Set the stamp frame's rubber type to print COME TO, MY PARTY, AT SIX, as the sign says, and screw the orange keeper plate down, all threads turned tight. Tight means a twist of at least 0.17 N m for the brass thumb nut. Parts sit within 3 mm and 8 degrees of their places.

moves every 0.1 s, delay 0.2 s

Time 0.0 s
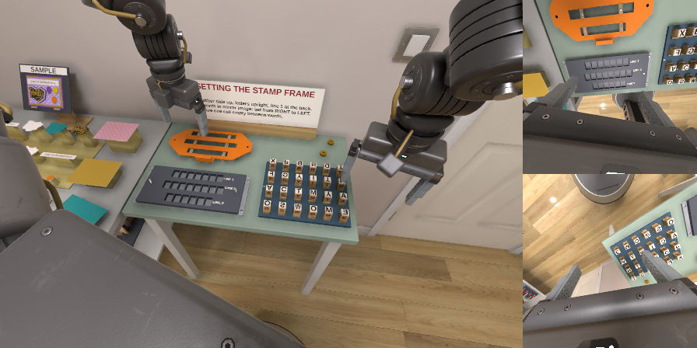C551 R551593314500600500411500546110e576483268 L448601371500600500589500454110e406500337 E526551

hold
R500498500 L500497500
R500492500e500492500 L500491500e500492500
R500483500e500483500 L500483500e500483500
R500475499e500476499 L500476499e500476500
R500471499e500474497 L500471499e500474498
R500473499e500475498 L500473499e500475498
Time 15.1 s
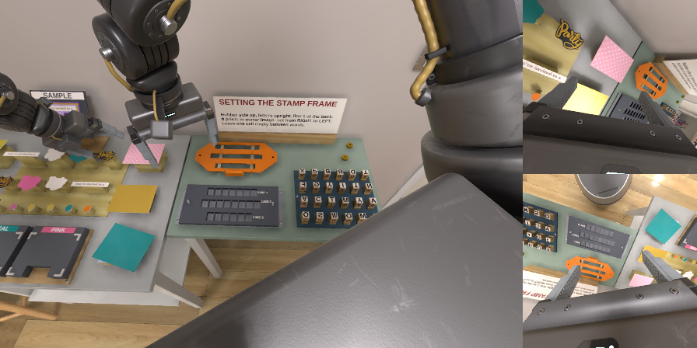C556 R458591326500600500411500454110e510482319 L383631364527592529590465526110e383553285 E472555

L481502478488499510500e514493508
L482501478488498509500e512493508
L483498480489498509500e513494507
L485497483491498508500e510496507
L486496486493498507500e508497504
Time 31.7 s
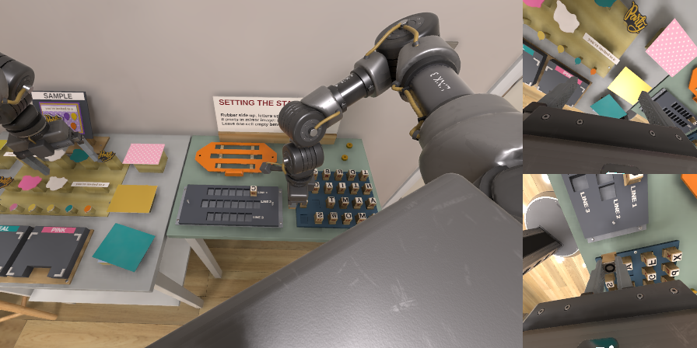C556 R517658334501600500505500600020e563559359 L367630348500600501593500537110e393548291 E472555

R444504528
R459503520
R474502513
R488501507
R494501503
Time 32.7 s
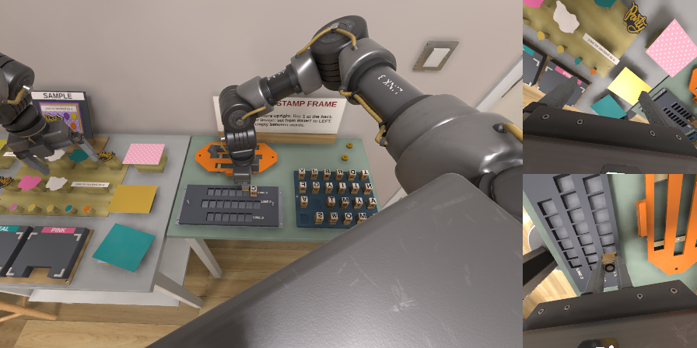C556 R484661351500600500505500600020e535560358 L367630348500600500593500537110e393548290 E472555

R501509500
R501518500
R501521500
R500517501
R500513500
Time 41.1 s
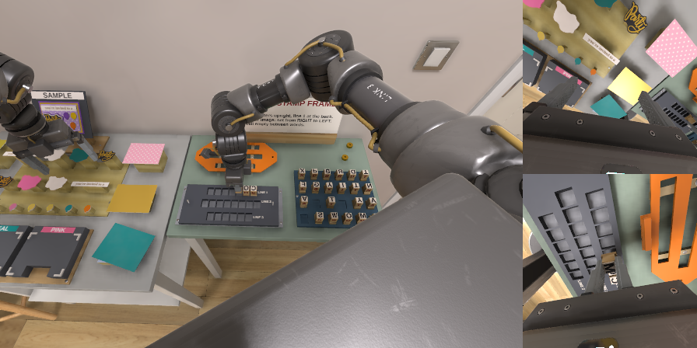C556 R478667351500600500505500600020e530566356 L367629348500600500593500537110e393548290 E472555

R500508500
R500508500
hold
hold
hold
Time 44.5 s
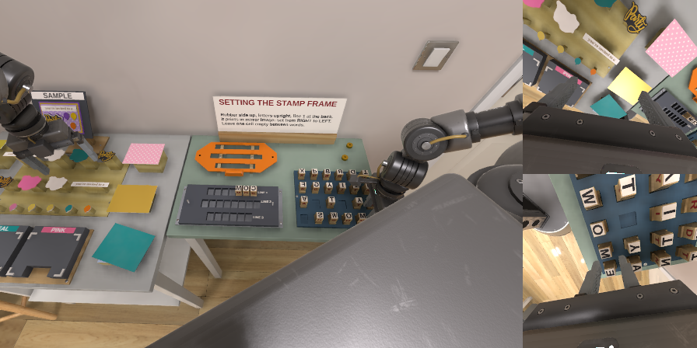C556 R582665325500600500505500600033e629556318 L367629348500600500593500537110e393548291 E472555

R507500499
hold
hold
hold
R499510500
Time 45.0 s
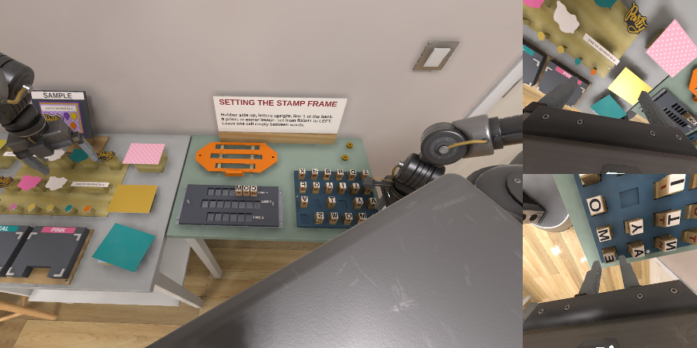C556 R586665324500600500505500600033e632554313 L367630348500600500593500537110e393548290 E472555

R499519500
R499521500
R500516500
hold
R500503499
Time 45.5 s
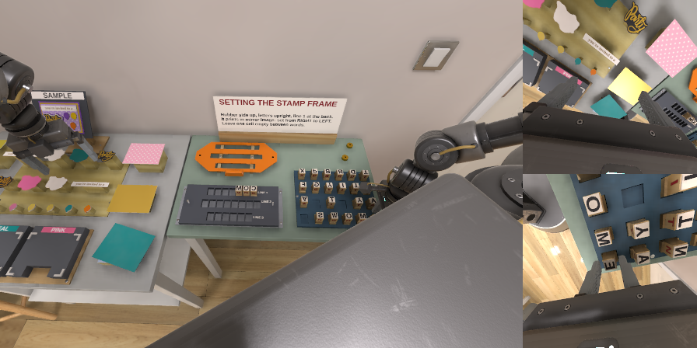C556 R586672324501600500505500600033e629557317 L367630348500600500593500537110e393548290 E472555

hold
R500500500500500500467
hold
hold
hold
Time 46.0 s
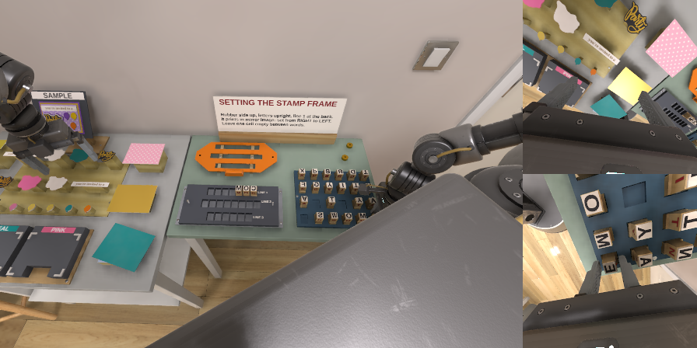C556 R586673324500600500505500600027e629558318 L367630348500600500593500537110e393548291 E472555

hold
hold
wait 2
R500490499
R498478500
R491463502
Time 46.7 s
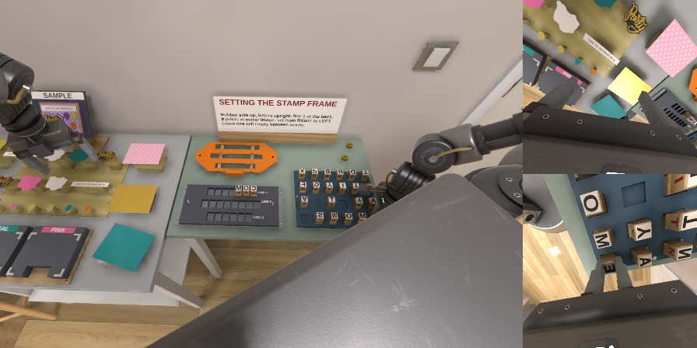C556 R586672324500600500505500600020e629557317 L367630348500600500593500537110e393548290 E472555

R482457503500500500500
R463469508
R445488513
R432500516
R430503517e433514563
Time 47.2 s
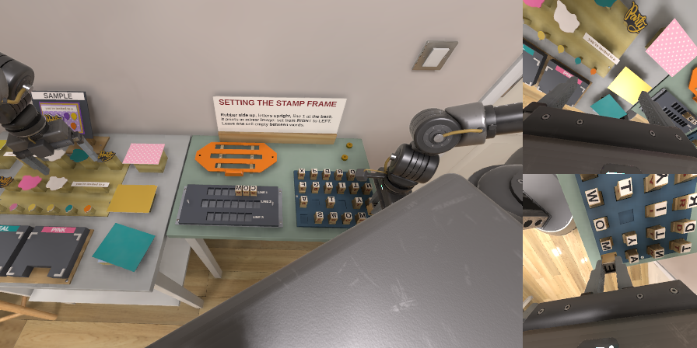C555 R576657327500600500505500600020e629554317 L367629348500600501593500537110e393548291 E472555

R431502515e429509556
R432501514
R432501513
R431502515
R432503515
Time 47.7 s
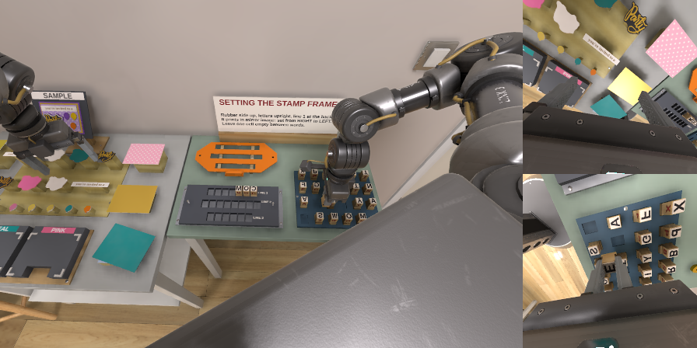C556 R542658335500600500505500600020e598561346 L367630348500600500593500537110e393548291 E472555

R431502516
R432502515e433502512
R433501514e434500507
R433502514
R433502514
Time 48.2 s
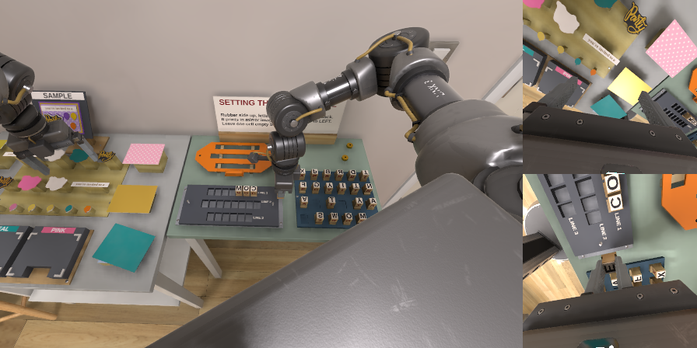C556 R509660343500600499505500600020e564564358 L367630348500600500593500537110e393548290 E472555

R436502515
R442502513
R459501509
R474500505
R488500503
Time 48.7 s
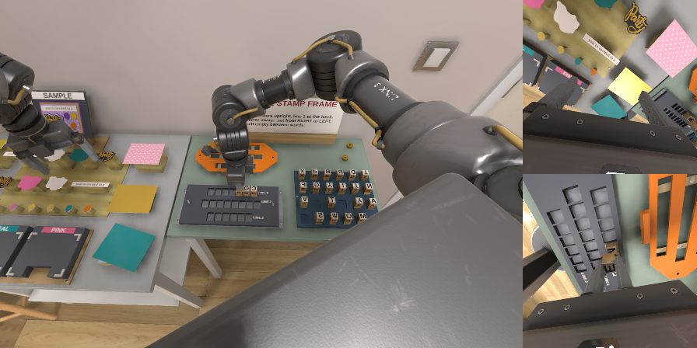C556 R476661350501600499505501600020e530565356 L368630348500600500593500537110e393548290 E472555

R494500502
R498500501
R499500500
R499500500
hold
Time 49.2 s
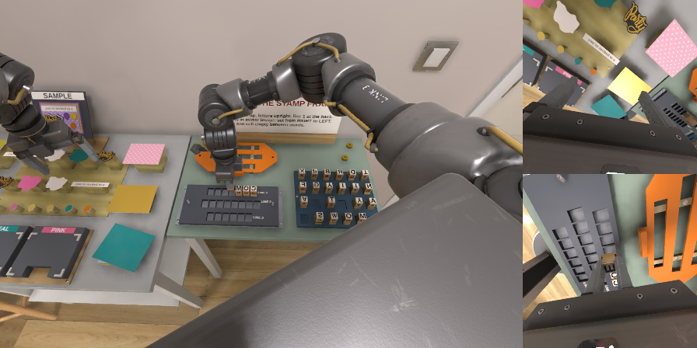C556 R472661352500600500505500600020e526565355 L367630348500600500593500537110e393548290 E472555

hold
hold
R501510500
R501520500
R501523499
R500517500
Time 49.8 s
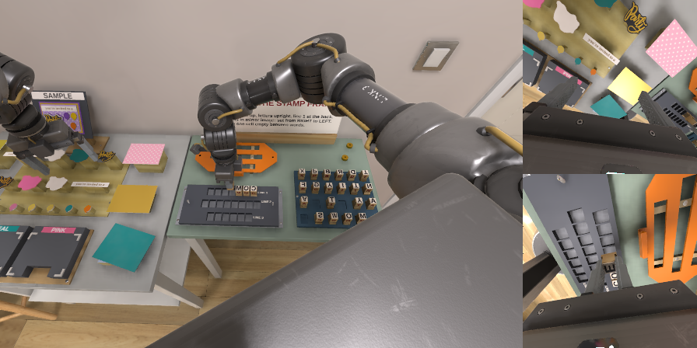C556 R472663352500600500505500600020e526568355 L367630348500600500593500537110e393548291 E472555

R500512500
R500509500
R500508499
R500508500
R500505500
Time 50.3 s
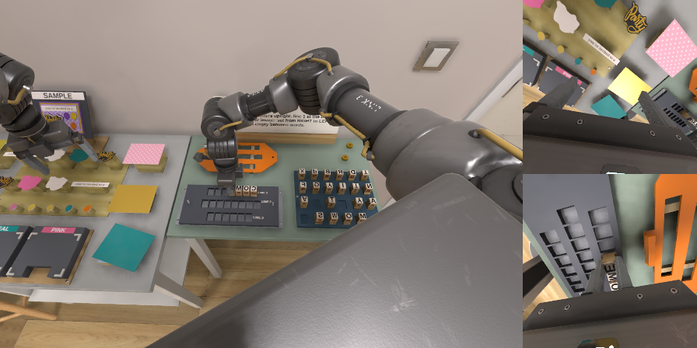C556 R472671352500600500505500600020e525572354 L367630348500600500593500537110e393548291 E472555

hold
hold
R500500500500500500513
hold
hold
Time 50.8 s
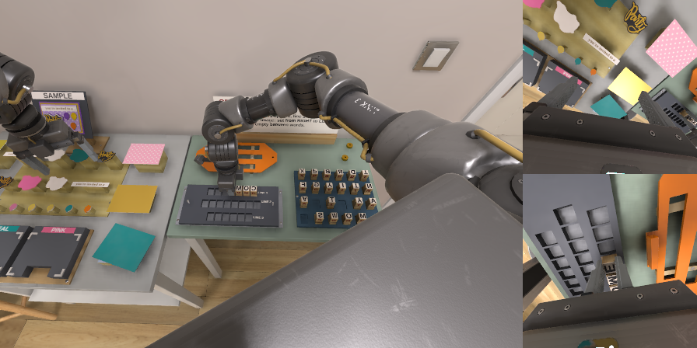C556 R472672352500600500505500600020e525573353 L367630348500600500593500537110e393548291 E472555

hold
hold
hold
R500490500
R503480500
R518474498
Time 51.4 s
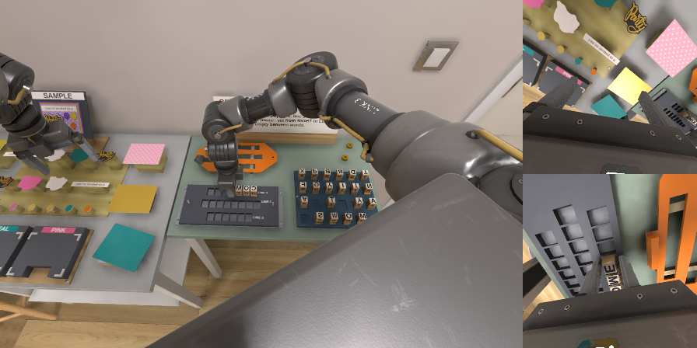C556 R472672352500600500505500600033e524573353 L367630348500600500593500537110e393548290 E472555

R537476495
R555486493
R565496491
R571502490e565496505
R571503491
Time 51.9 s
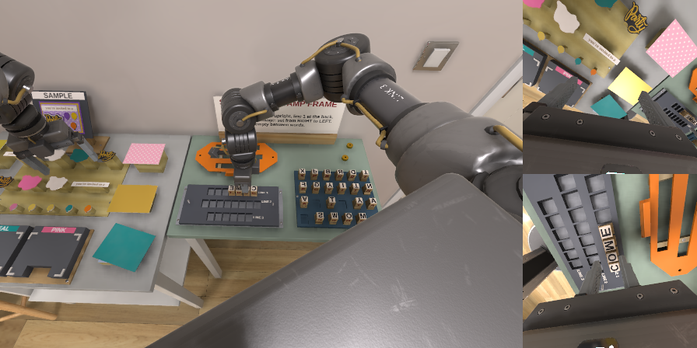C556 R488663349500600500505500600033e538566358 L367630348500600500593500537110e393548291 E472555

R570503491
R569502490
R571502490
R570503490
R566503491
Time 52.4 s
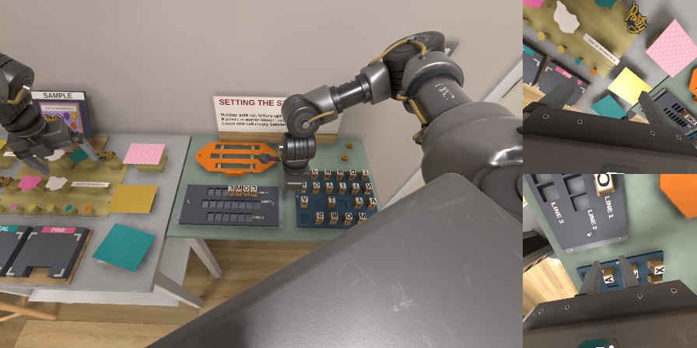C556 R523664344500600500505500600033e571565356 L367630348500600500593500537110e393548290 E472555

R560502492
R544501494
R528501496
R514500498
R507500499
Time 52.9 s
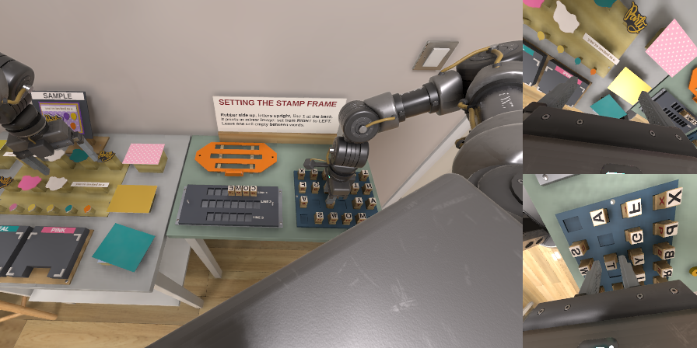C556 R551665340500600500505500600033e601563344 L367630348500600500593500537110e393548291 E472555

hold
hold
hold
R500510500e496501503
R499519500
R499521500
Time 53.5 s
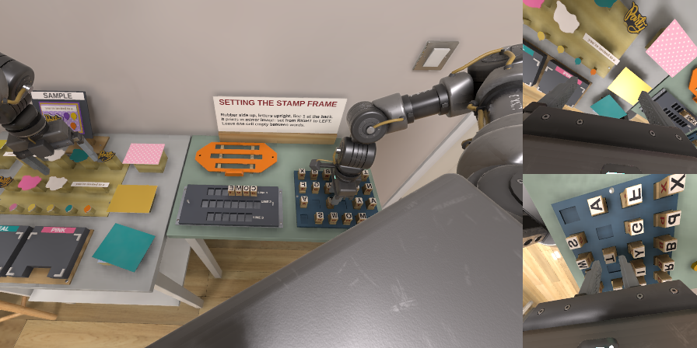C556 R554665339500600500505500600033e605563342 L367630348500600500593500537110e393548291 E472555

R500516500
R500509500
hold
hold
R500499500500500500467
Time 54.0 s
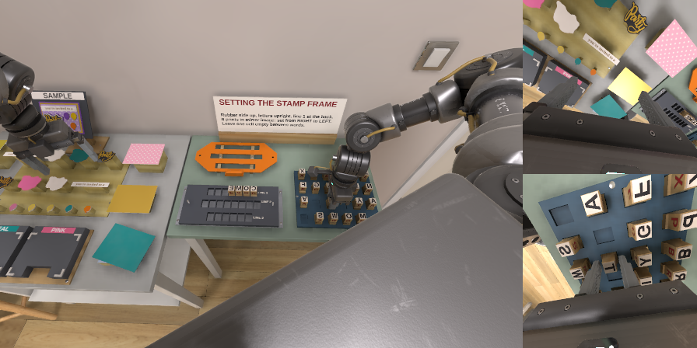C556 R554673339500600500505500600033e603566342 L367630348500600500593500537110e393548290 E472555

hold
hold
hold
hold
hold
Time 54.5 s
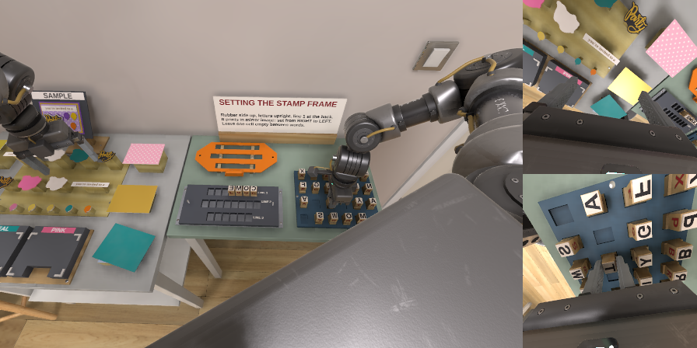C556 R554673339500600500504500600021e603566342 L367630348500600500593500537110e393548290 E472555

hold
hold
R500490500
R498478500
R490463501
R477457502500500500500
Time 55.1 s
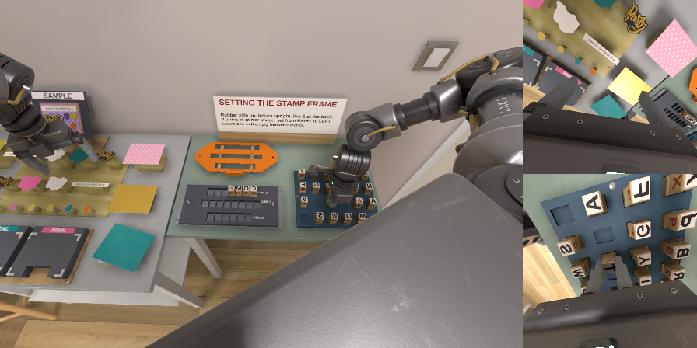C556 R554670339500600500505500600020e603566342 L367630348500600500593500537110e393548290 E472555

R457470505
R439489508
R429502509e425505532
R426503509e423504526
R428503508e426504518
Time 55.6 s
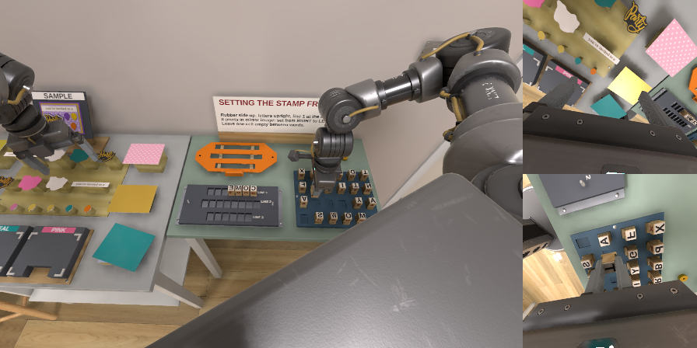C556 R531658343500600500505500600020e584561353 L367630348500600500593500537110e393548290 E472555

R429502507
R428502507
R429503508
R427503509
R428503508
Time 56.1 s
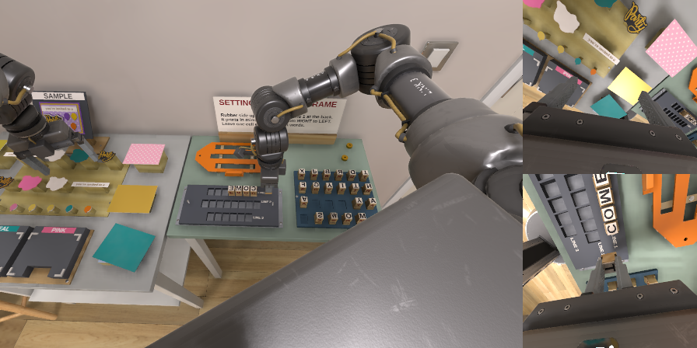C556 R499659347500600499505500600020e555563359 L367630348500600500593500537110e393548291 E472555

R433502507
R439502506
R455501505
R472501504
R487501503
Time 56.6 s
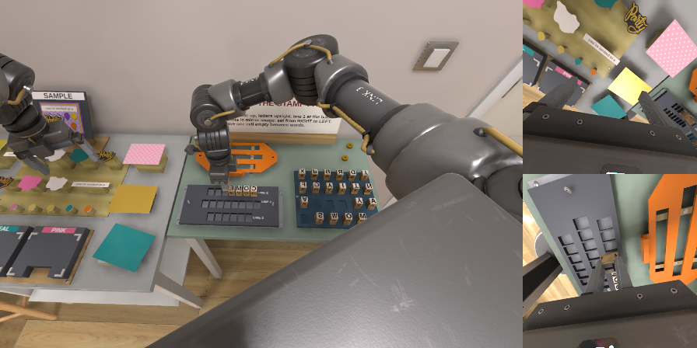C556 R466661351500600499505501600020e522565354 L367630348500600500593500537110e393548291 E472555

R494501501
R498500500
R498499500
R499499500
hold
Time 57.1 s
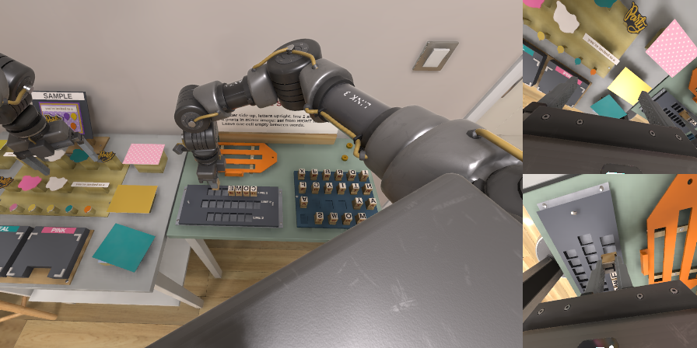C556 R460661352500600500504500600020e514566351 L367630348500600500593500537110e393548290 E472555

hold
hold
R501510500
R501520500
R501523500
R500517500
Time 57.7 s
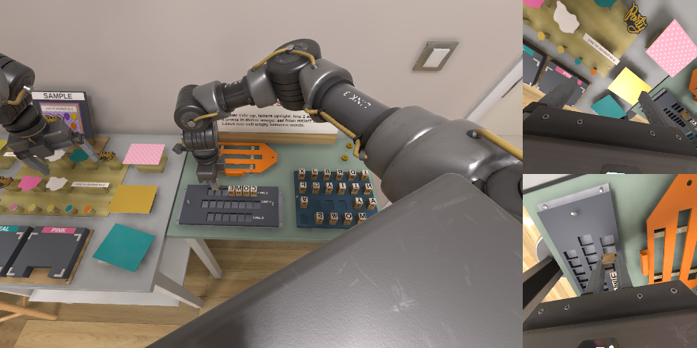C556 R460662352500600500505500600020e514566351 L367630348500600500593500537110e393548291 E472555

R500512500
R500510500
R500509500
R500508500
R500504500
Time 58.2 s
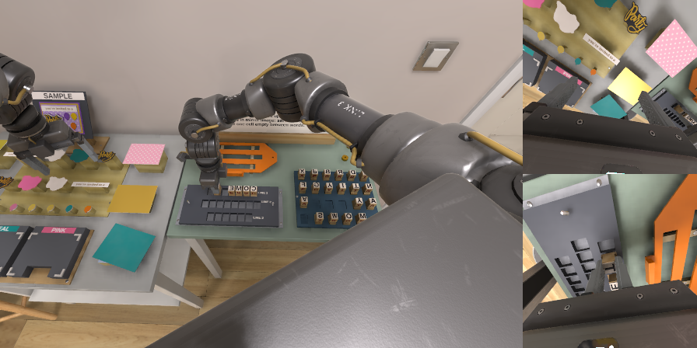C556 R460671352500600500505500600020e513573349 L367630348500600500593500537110e393548291 E472555

hold
hold
R500500500500500500513
hold
hold
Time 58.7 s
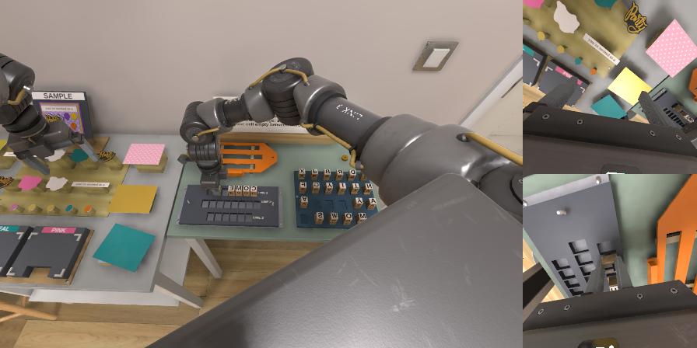C556 R460673352500600500504500600020e512573349 L367630348500600500593500537110e393548291 E472555

hold
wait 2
R500491500
R503481499
R517474496
R534475492
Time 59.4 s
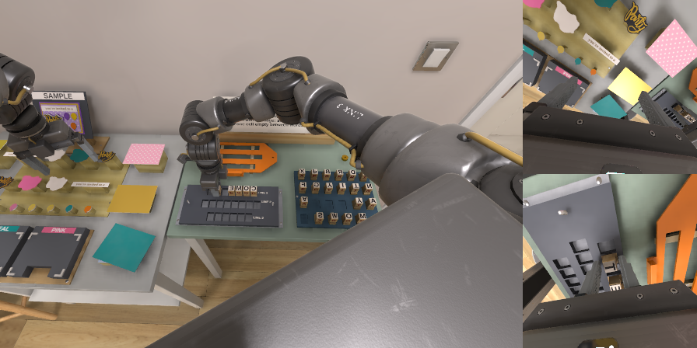C556 R460671352500600500504500600033e513573349 L367630348500600500593500537110e393548290 E472555

R552485488e550487520
R562495486
R568501484
R567502483
R567503483
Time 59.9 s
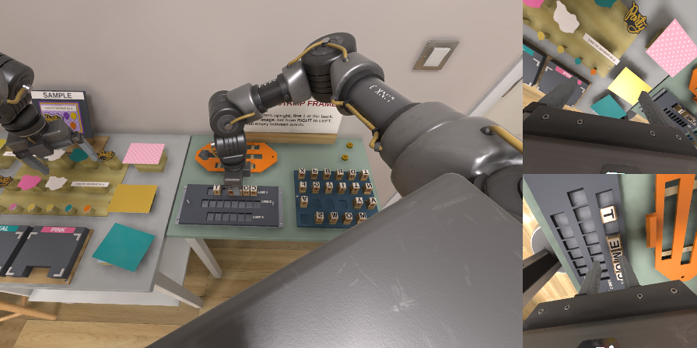C556 R481662347500600500504500600033e531566357 L367629348500600500593500537110e393548290 E472555

R566502483
R568502484
R568502483
R567502484
R568502483e566496482
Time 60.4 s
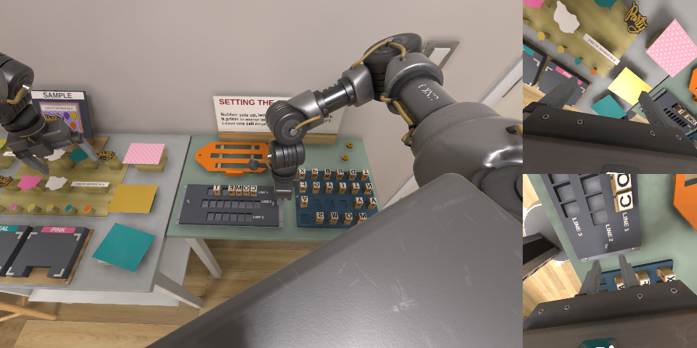C556 R515663338500600500505500600033e562567358 L367629348500600500593500537110e393548290 E472555

R567502483
R567502483
R564502484
R558501486
R543501490
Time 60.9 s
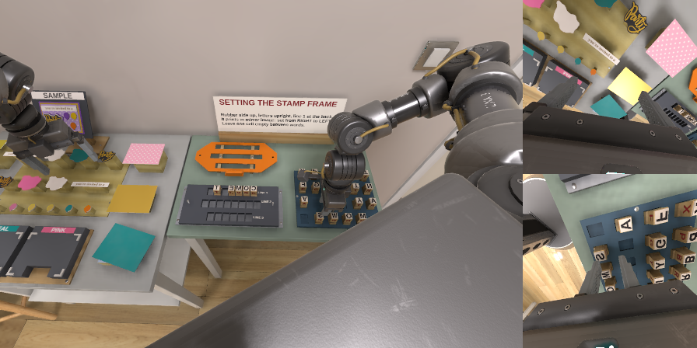C556 R548664329500600500504500600033e596565347 L367630348500600500593500537110e393548290 E472555

R527501493
R513500497
R505500499
R501500500
hold
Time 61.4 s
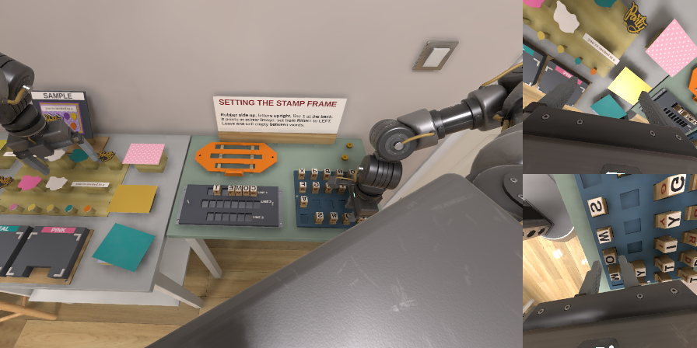C556 R564665325500600500504500600033e616562332 L367630348500600500593500537110e393548290 E472555

hold
R500510500
R500519500
R500521500
R500516500
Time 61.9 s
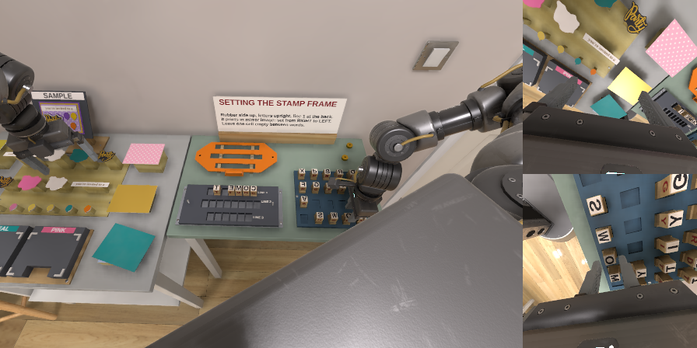C556 R564667325500600500505500600033e615563333 L367630348500600500593500537110e393548291 E472555

hold
R500503499
hold
R500500500500500500467
hold
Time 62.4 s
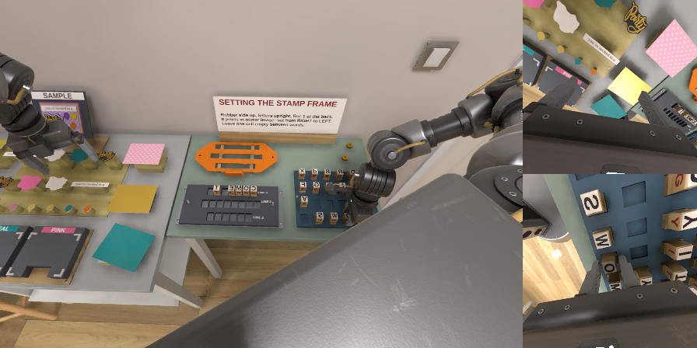C556 R564673325500600500504500600033e614566333 L367630348500600500593500537110e393548290 E472555

hold
hold
hold
hold
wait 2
R500489499
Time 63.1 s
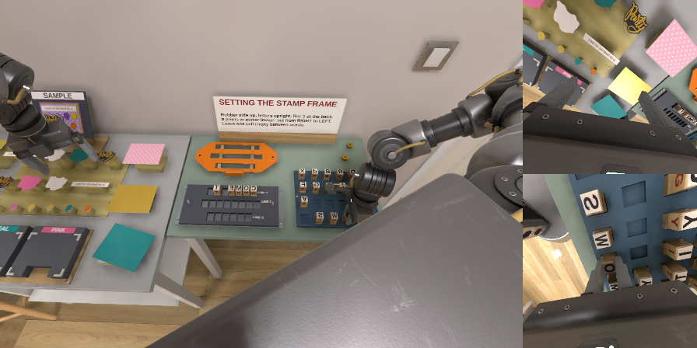C556 R564673325500600500504500600020e614566333 L367630348500600500593500537110e393548291 E472555

R498476500
R488463502e497483507
R474458505e482485519
R454470511e455493536
R438489516e432504545
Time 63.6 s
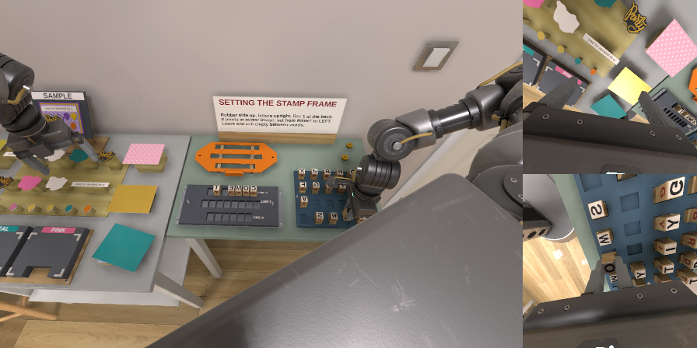C556 R561663326499600500505500600020e614563334 L367630348500600500593500537110e393548291 E472555

R428501518e418507545
R425503517e419507536
R425502516e421504527
R427502515e426502519
R428502515
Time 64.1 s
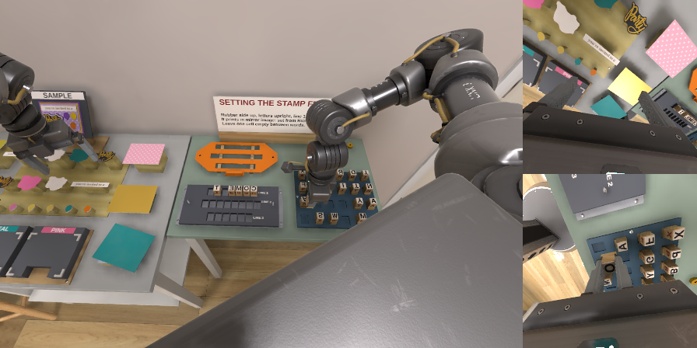C556 R530658334501600499505501600020e584562352 L367630348500600500593500537110e393548290 E472555

R428502516
R427502517
R427502517
R427502516
R428502516
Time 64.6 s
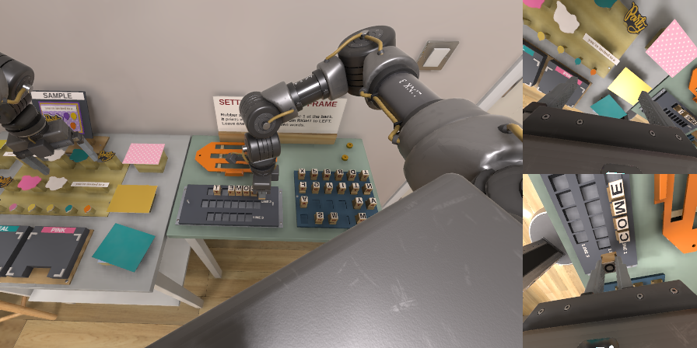C556 R494659343501600499504501600020e549564359 L367630348500600500593500537110e393548290 E472555

R430502516
R437502515
R453502511
R471501507
R486501504
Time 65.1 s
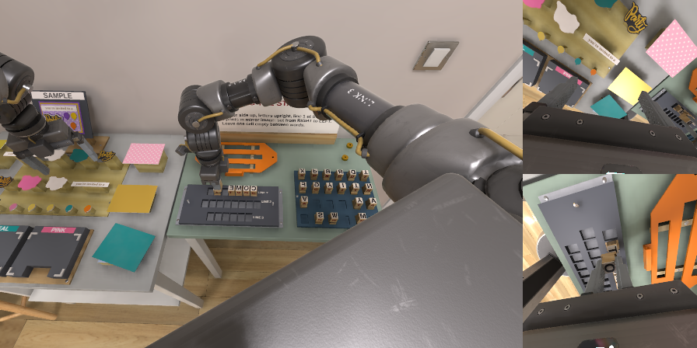C556 R460660351501600499505501600020e517565352 L367630348500600500593500537110e393548290 E472555

R494500503
R498500502
R499500501
hold
hold
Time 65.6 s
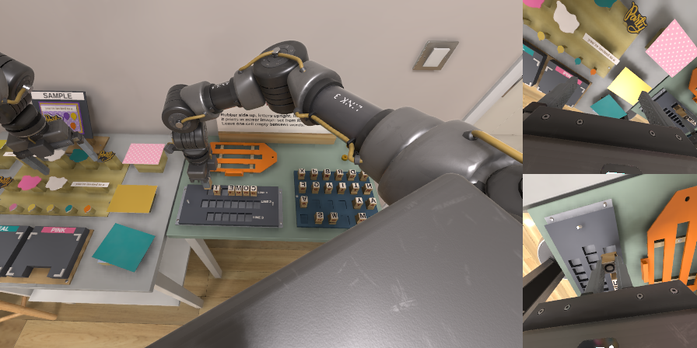C556 R454661352500600500504500600020e508565348 L367630348500600500593500537110e393548290 E472555

hold
hold
R500500500
R500506500
R500515500
R501521500
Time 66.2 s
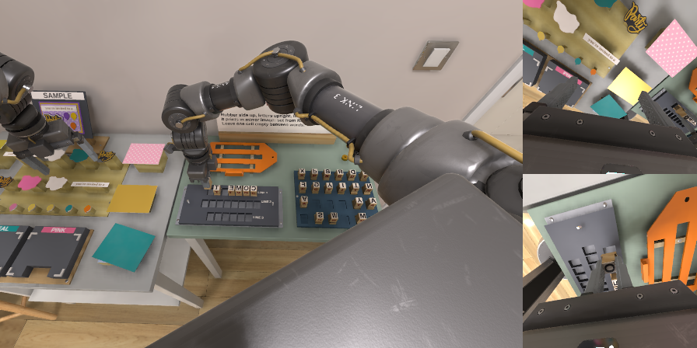C556 R454661353500600500504500600020e508565348 L367630348500600500593500537110e393548290 E472555

R501519500
R501515500
R500511500
R499509499
R500508500
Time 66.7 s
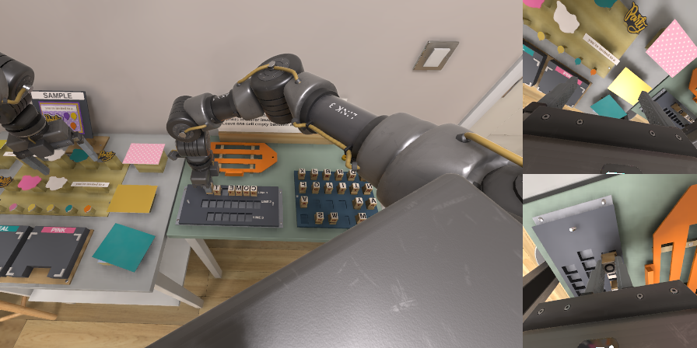C556 R454670353500600500504500600020e507571346 L367630348500600500593500537110e393548290 E472555

R500507500
R500503500
hold
hold
R500500500500500500513
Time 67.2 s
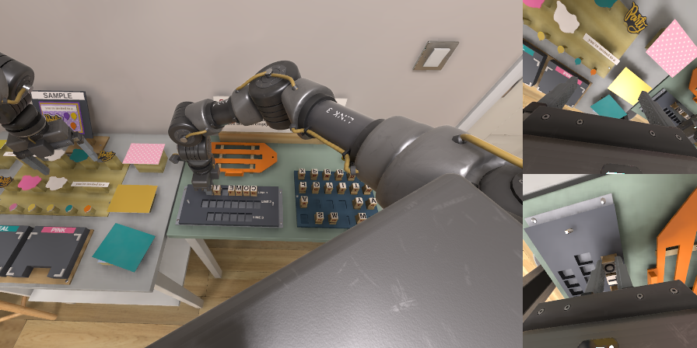C556 R454672353500600500504500600020e506573346 L367630348500600500593500537110e393548290 E472555

hold
hold
hold
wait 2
R500490500
R503481499
